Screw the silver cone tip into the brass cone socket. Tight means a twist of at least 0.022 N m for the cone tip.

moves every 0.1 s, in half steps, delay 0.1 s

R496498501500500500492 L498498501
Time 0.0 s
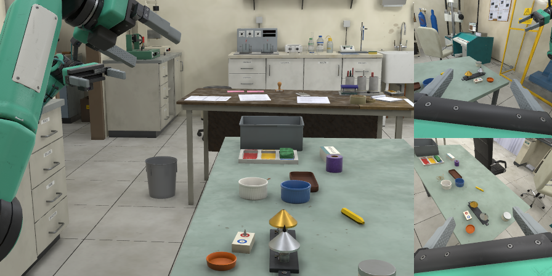C513 R481515489570550552571463440110e430560404 L435540617572506431431509428110e325598639

R499508503499500503500
R503524508498500505485 L496498501
R507542514499500509500
R512556521498500511491
R518570528496498512500
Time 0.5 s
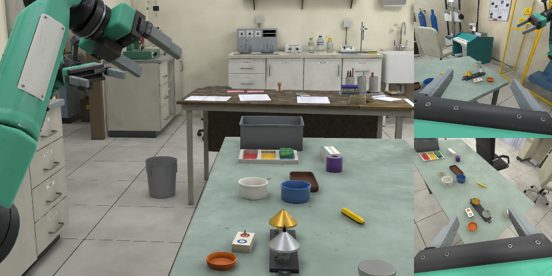C513 R483523492567554551573467440086e429561404 L435540617572506431431509428110e325598639

R525582536496498512492
R530588542496500514500
R532588548496500514492
R533584550496498512500
R536582553496498512492
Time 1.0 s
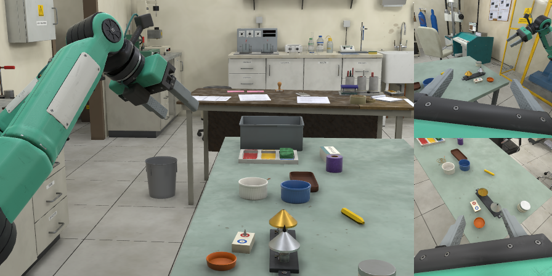C513 R492547503559564549577474442069e429562404 L435540617572506431431509428110e325598639

R538578554496500514500
R539576556496500514491
R540574558498500511500
R543576561498498511492e534552573
R543574561496498514500e532552580
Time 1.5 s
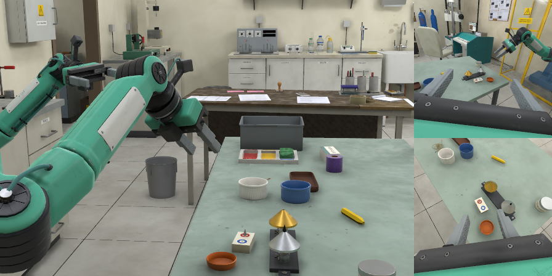C513 R503570519550573547580482443044e438565414 L435540617572506431431509428110e325598639

R543572561496500514492
R540572560498500511500
R540576558498500511500
R538576552496498512500 L497498499
R533574546496498512500
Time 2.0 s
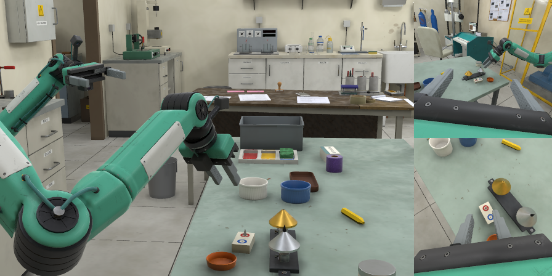C513 R515592535539581545583491445036e446576434 L435540617572506431431509428110e325598639

R525568534496500514500
R516556522498500513500
R508542512497500510500
R501528504498500507500
R498514501499500504500
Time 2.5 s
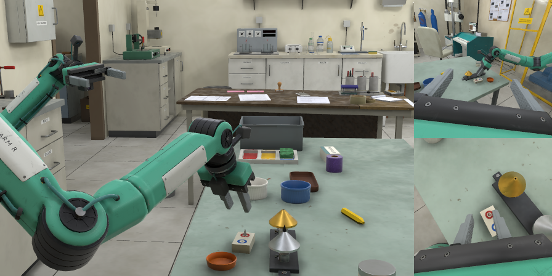C513 R520608542529586542584499446036e449581447 L435540617572506431431509428110e325598639

R498504501
hold
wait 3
R497496499
R497494499
hold
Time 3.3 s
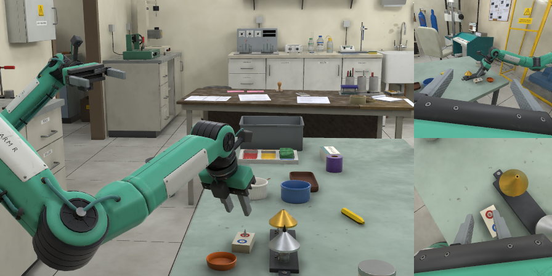C513 R520610542527586542584500446036e449581447 L435540617572506431431509428110e325598639

hold
R500500500500500500482
R509510501
R518524502
R516536503e497514522
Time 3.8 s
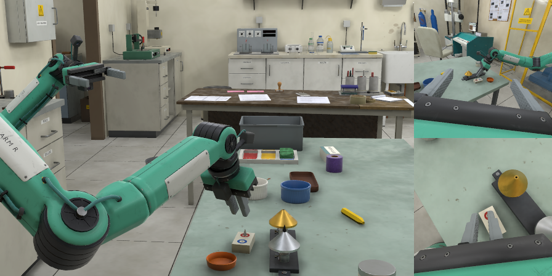C513 R523612542527587542584500446018e449581449 L435540617572506431431509428110e325598639

R511542502
R506540500
R500528500
R497518499
R498510501
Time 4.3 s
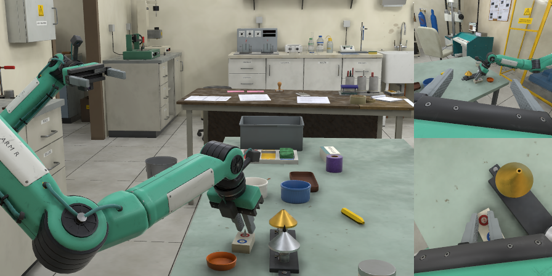C513 R524622543527587542584500446018e447584451 L435540617572506431431509428110e325598639

hold
hold
hold
R499498498500500500492
hold
R497498499500500500496
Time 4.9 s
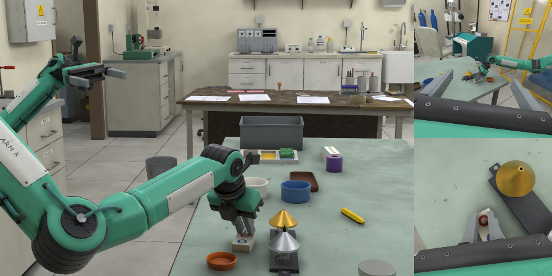C513 R524623543527587542584500446010e447584451 L435540617572506431431509428110e325598639

hold
R497498499500500500497
hold
R497492499
R498484501
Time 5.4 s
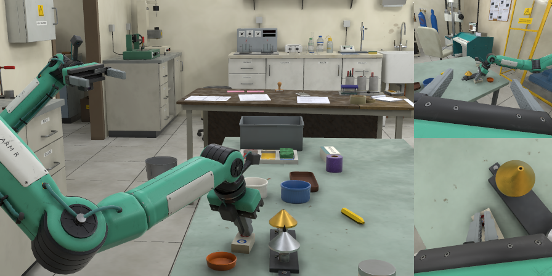C513 R524623543527587542584500446007e447584451 L435540617572506431431509428110e325598639

R500472500
R500460500
R503446501
R511434502
R525428506
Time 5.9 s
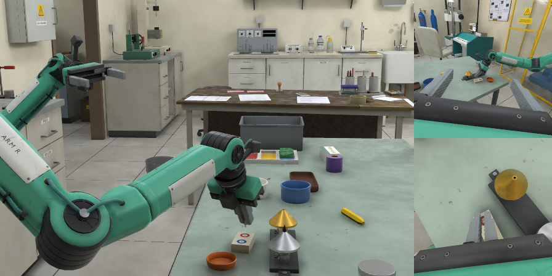C513 R525614543527586542584500446007e449582451 L435540617572506431431509428110e325598639

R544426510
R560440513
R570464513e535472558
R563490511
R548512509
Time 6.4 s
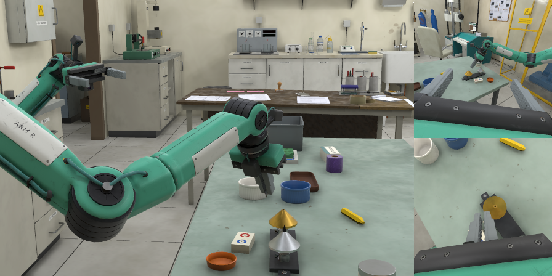C513 R541598546527587542584501446007e460572462 L435540617572506431431509428110e325598639

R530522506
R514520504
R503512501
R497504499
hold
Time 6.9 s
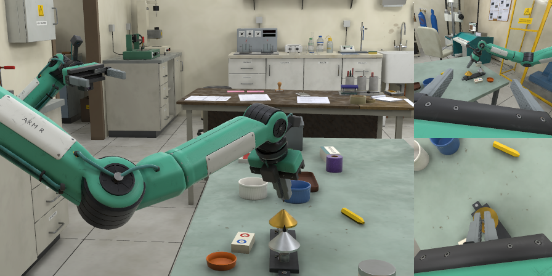C513 R547603547527587542584500446007e461572466 L435540617572506431431509428110e325598639

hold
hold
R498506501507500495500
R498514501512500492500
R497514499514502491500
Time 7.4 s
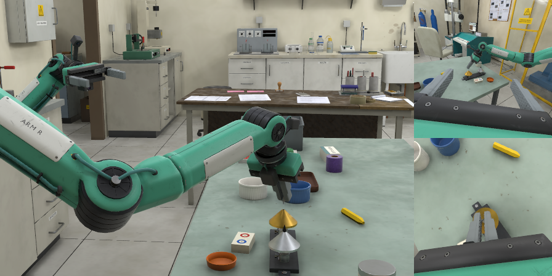C513 R547605547529585545584500446007e460573465 L435540617572506431431509428110e325598639

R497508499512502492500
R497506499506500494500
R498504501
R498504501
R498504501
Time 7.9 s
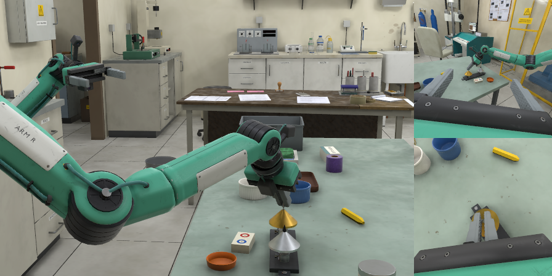C513 R547608547533580550584499445007e457577461 L435540617572506431431509428110e325598639

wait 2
R497502499
hold
R498502501500502500500
R500502500500508500500
R500502500500518500500
R499502498500526500500
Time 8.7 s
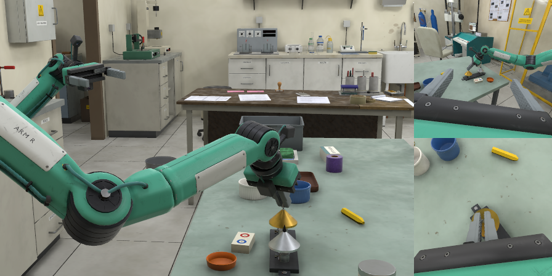C513 R547608547535580549582499443007e456577461 L435540617572506431431509428110e325598639

R499502498500532500500
R499502498501536502500
R499502498501536502500
R499502498500534500500e491516529
R499502498500536500500
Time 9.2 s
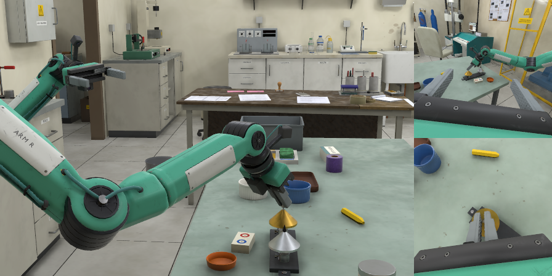C513 R547608547548580537562500421007e454580463 L435540617572506431431509428110e325598639

R499502498501536502500e501504521
R499502498501534502500e511490513
R499502498501536502500e515486512
R499502498501536502500e516484516
R499502496500536500500e515486518
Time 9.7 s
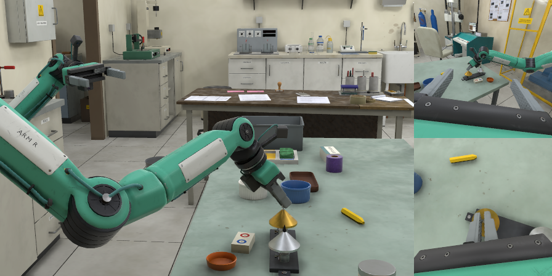C513 R547607546557580519532500405007e455580468 L435540617572506431431509428110e325598639

R499502496500536500500e514486521
R499504498501534502500e520476521
R497504499501534502500e526468519
R497504497501536502500e526466520
R497504497501536502500e522470526
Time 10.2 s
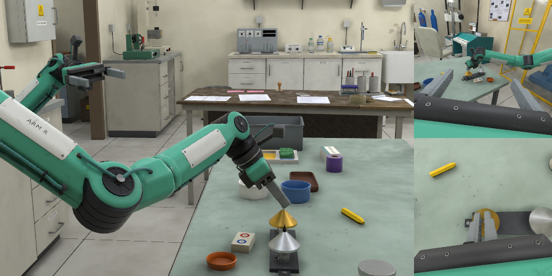C513 R547607545561580499499500400007e460574471 L435540617572506431431509428110e325598639

R497504497500536500500e520474531
R497504497500536500500e516476534
R497504497501534502500e513480538
R497504497501534502500e511480543
R497504497501536502500e511478543
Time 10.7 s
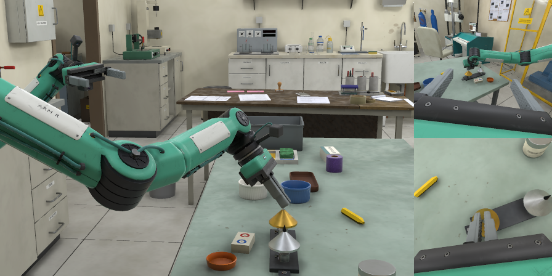C513 R547607545557580479465500406007e465567479 L435540617572506431431509428110e325598639

R497504499500534500500e510476541
R497498499500520500500
R497494499e507484508
Re507486502
hold
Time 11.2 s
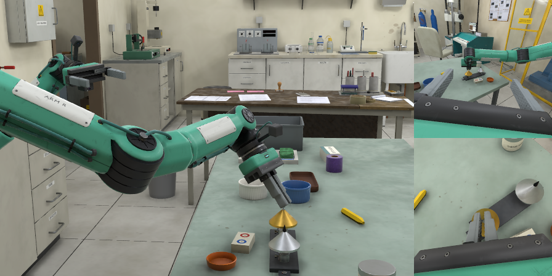C513 R547607544550580466445499416007e467562485 L435540617572506431431509428110e325598639

hold
hold
R498494501500500500508
hold
hold
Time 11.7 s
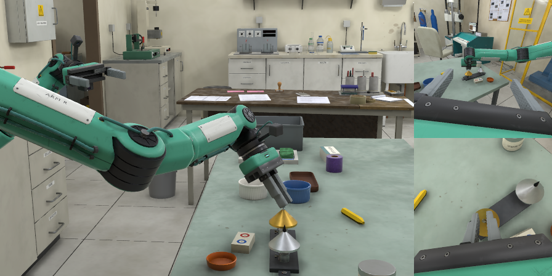C513 R547607545550580467445499416015e468561485 L435540617572506431431509428110e325598639

hold
R499500496503500501500
R497500499505500507500e504490501
R496500499509500514500e511478500
R496500501514500521500e512472498
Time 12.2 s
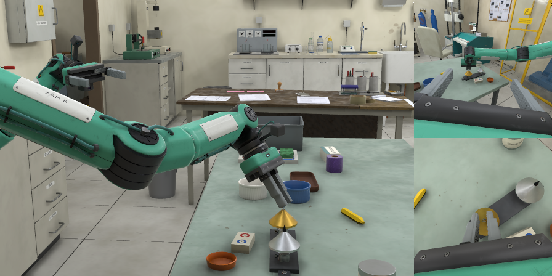C513 R547607545547582469445499416015e468560485 L435540617572506431431509428110e325598639

R496502499518500526500e513474500
R496502499518500528500
R496502501518500528500 L497498499
R494504502518500528500
R494504502518500528500
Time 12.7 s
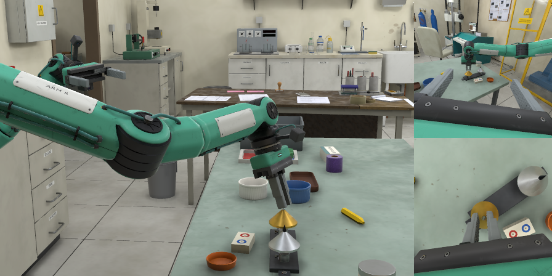C513 R546609545525595483445499416015e471555484 L435540617572506431431509428110e325598639

R494502500518500528500
R496500499518500526500
R496500501516500520500
R496500501510500516497
R497498499505496509500
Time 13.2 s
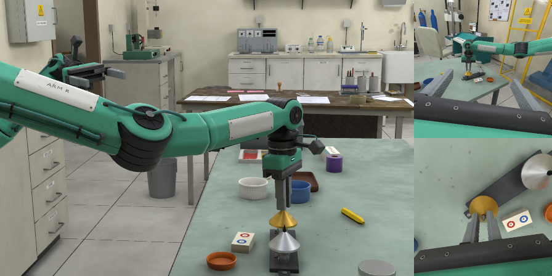C513 R546610546501600499445500416015e471552489 L435540617572506431431509428110e325598639

R497496499503484501500
R497498497499450498500
R497498497499414498500
R499496498500398500500
R497498499500396500500
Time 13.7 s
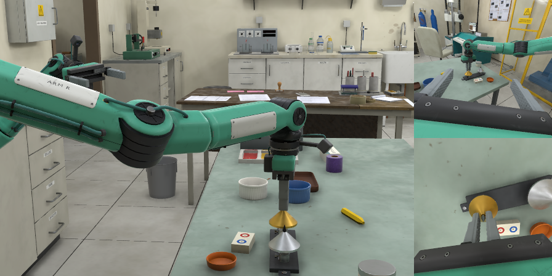C513 R546610545500600500490500400012e472551488 L435540617572506431431509428110e325598639

R496498499500396500500
R497496499500396500500
R498496501502396499500
R497498499502394499500
R497498499500394500500
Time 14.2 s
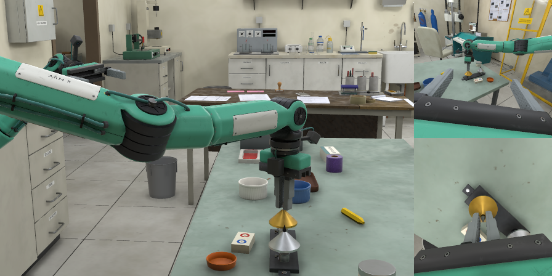C513 R546610546500600500579500438012e473548487 L435540617572506431431509428110e325598639

R497498499499394498500
R497498499500394500500e498496507
R497496497500396500500
R497496499500396500500
R497498499500394500500
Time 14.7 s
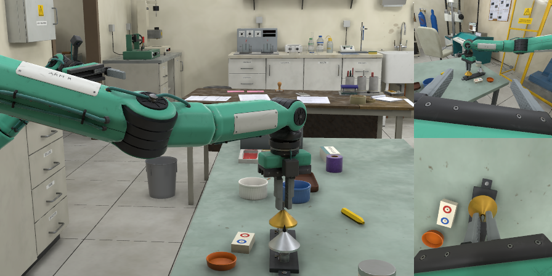C513 R546610545500600500594500534012e474547486 L435540617572506431431509428110e325598639

R496498501500394500500
R497498499502396499500
R497496499502396499500
R497496499500396500500
R497498499500396500500
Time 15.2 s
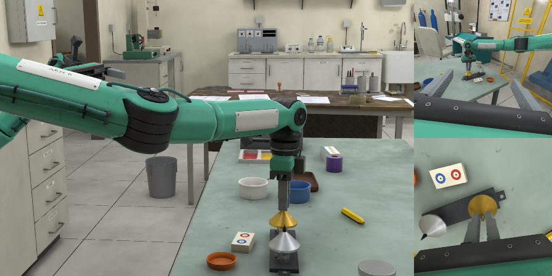C513 R546610546500600500521500598012e475545485 L435540617572506431431509428110e325598639

R496498499500404500500e498502511
R497498499500442500500
R497498499500480500500
hold
hold
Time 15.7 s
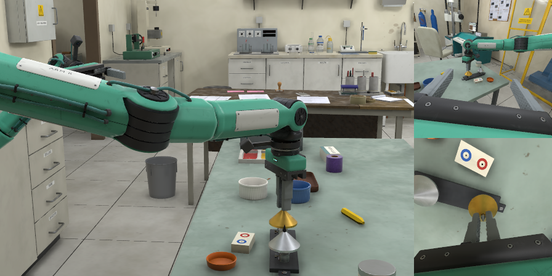C513 R546610545500600500465500594012e475544485 L435540617572506431431509428110e325598639

R497498499500504500495
R496498499500516500500
R497498499499552498497
R497498499500586500500
R497498499500602500497
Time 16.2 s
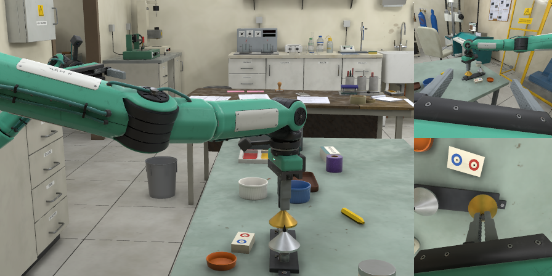C513 R546610545500600500502500600007e475545485 L435540617572506431431509428110e325598639

R496498499500604500500
R496496499500604500500
R496496499500604500500
R496496501500606500500
R496496501500604500500
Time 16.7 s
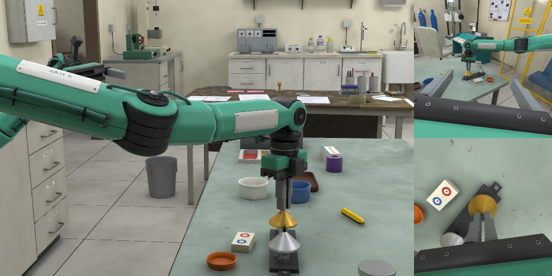C513 R546610545500600499585500552007e474546486 L435540617572506431431509428110e325598639

R498496501502604499500
R498496501502604499500e496512512
R498496501500606500500
R498496501500604500500
R498496501502604499500
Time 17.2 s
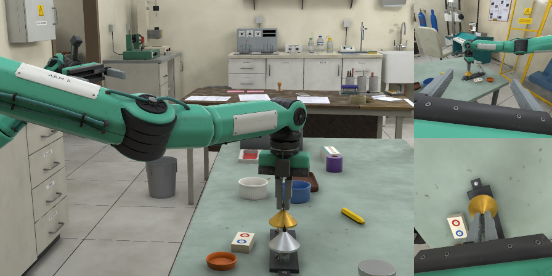C513 R545610545500600499594500465007e473548486 L435540617572506431431509428110e325598639

R498496501502604499500
R500496500500606500500
R500496500500604500500
R500496500499604498500
R500496500499606498500e495510515
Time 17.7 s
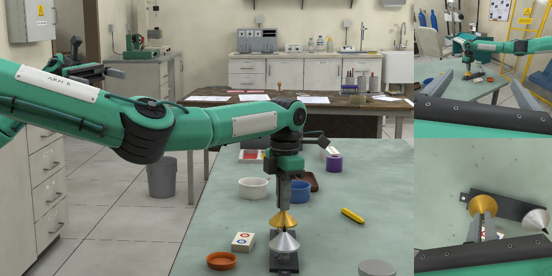C513 R545610545499600500521500402007e473550487 L435540617572506431431509428110e325598639

R500496500502604499500
R500496500502604499500
R500496500500606500500
R499496498500604500500
R499496498500604500500
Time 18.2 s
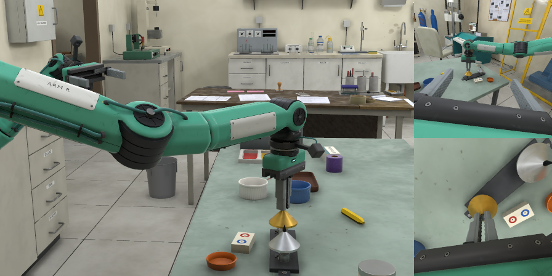C513 R545610546499600500428499430007e472552488 L435540617572506431431509428110e325598639

R499496498500604500500e493508517
R499496498500606500500
R499496498500606500500
R499496498499604498500
R499496498500596500506
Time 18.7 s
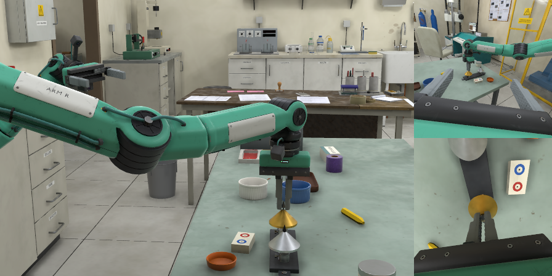C513 R545610546499600500403499523007e470555490 L435540617572506431431509428110e325598639

R499496498500556500500
R497496499500504500500
R496498499500450500500
R497498499500412500500
R497498499502396499500
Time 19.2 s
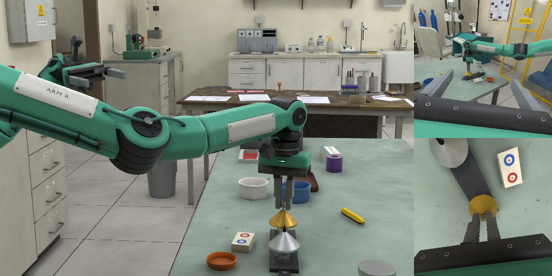C513 R546610546499600500405500531013e470555491 L435540617572506431431509428110e325598639

R497498499501392497500
R497498497499392498500e501494504
R497496499500392500500
R496498501500392500500
R497498499500394500500
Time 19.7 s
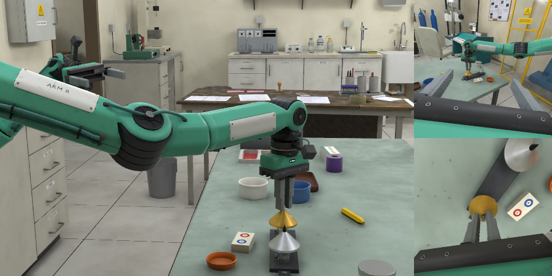C513 R546610546500600500425500434013e471553489 L435540617572506431431509428110e325597639

R497496499500394500500
R497496499502392499500
R497498497502392499500
R497498497499392498500
R498498501499394498500
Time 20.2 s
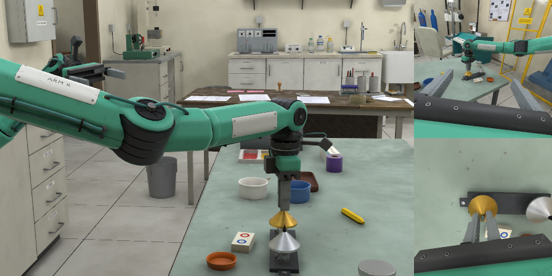C513 R546610545500600500528500404013e473550487 L435540617572506431431509428110e325598639

R498496501500392500500e499496509
R497496499500392500500
R496498499502392499500
R497498499502394499500
R497498497500392500500
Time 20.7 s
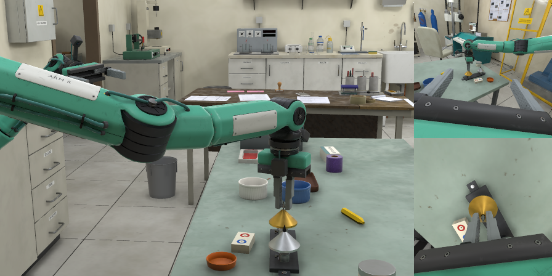C513 R546610546500600500594500465013e473548486 L435540617572506431431509428110e325598639

R497496499500392500500
R498496501500392500500
R497498499500392500500
R497498499500392500500
R497498499500394500500
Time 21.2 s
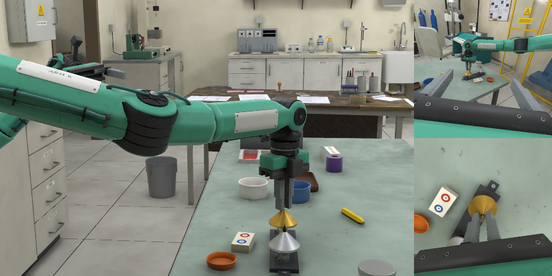C513 R546610545500600500578500563013e474546486 L435540617572506431431509428110e325598639

R497496499500392500500
R497496499502392499500
R497498499502392499500e499502509
R496498499500394500500
R496498499499400498500
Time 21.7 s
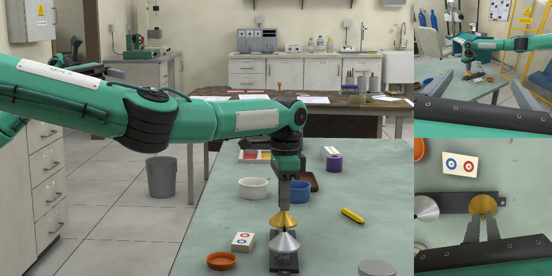C513 R546610545500600500485499599013e475544485 L435540617572506431431509428110e325598639

R497496499499438498500
R497498499500480500500
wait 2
R497498499500500500500
hold
R497496499500502500495
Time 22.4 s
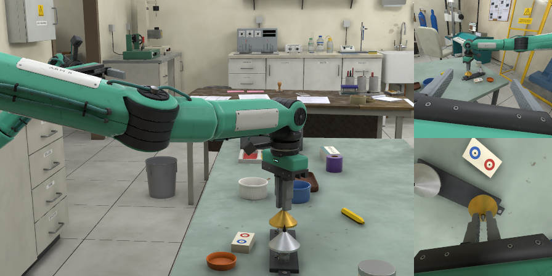C513 R546610545500600500450500586013e475544485 L435540617572506431431509428110e325598639

R497496499500506500500
R496498499500532500496
R497498499500574500500
R497498499500600500497
R497498499500606500500
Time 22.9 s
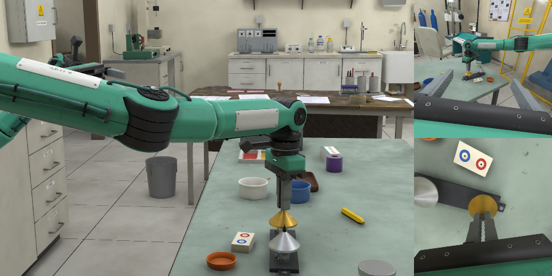C513 R546610545500600500476500597007e475544485 L435540617572506431431509428110e325598639

R497498499500606500500
R497498499500608500500
R497498499500608500500
R497496499500608500500
R497496499500606500500e493512511
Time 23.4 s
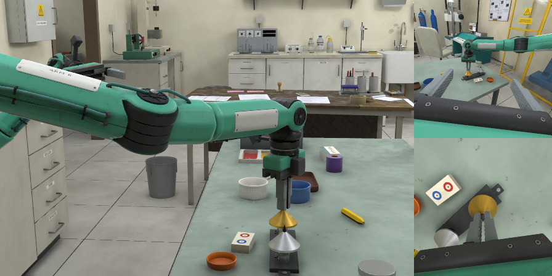C513 R546610545500600500571500570007e474545485 L435540617572506431431509428110e325598639

R498496501500606500500
R498496501502608499500
R498496501502608499500
R498496501500608500500
R498496501500606500500
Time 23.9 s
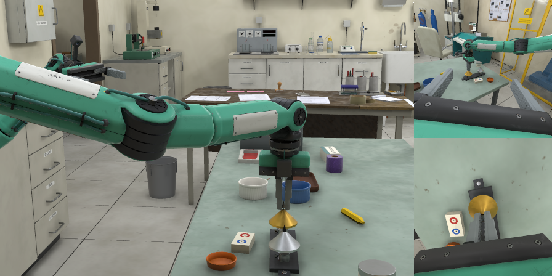C513 R545610545500600500597500475007e473548486 L435540617572506431431509428110e325598639

R498496501500608500500
R500496500500608500500
R500496500499606498500e495510515
R500496500499608498500
R500496500502606499500
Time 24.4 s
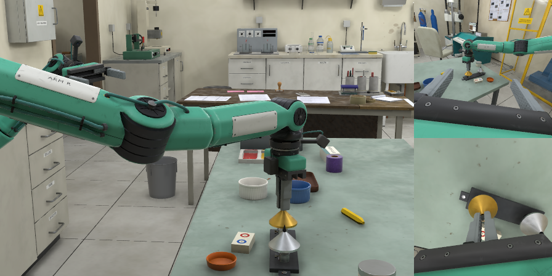C513 R545610545499600499528500404007e473550487 L435540617572506431431509428110e325598639

R500496500502608499500
R499496498499608498500
R499496498499606498500
R499496498500608500500
R499496498500608500500
